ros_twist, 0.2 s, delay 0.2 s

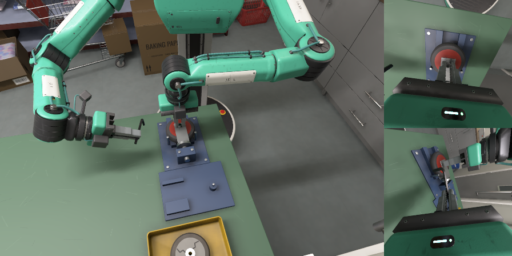R 599 -211 134, -14 86 -48, 6 49 87, 5. L 519 -85 79, -1 1 -100, -12 99 1, 11. Base. Camera 982 -71 673, -60 3 -80, 5 100 1

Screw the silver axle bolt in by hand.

right_twist: {linear: {x: 0.000, y: 0.000, z: 0.000}, angular: {x: 0.00, y: 0.00, z: 0.00}}
right_gripper: {position: 0.000}
left_twist: {linear: {x: -0.002, y: -0.002, z: -0.001}, angular: {x: -0.02, y: 0.02, z: -2.04}}
left_gripper: {position: 0.000}
cmd_vel: {linear: {x: 0.000, y: 0.000}, angular: {z: 0.00}}
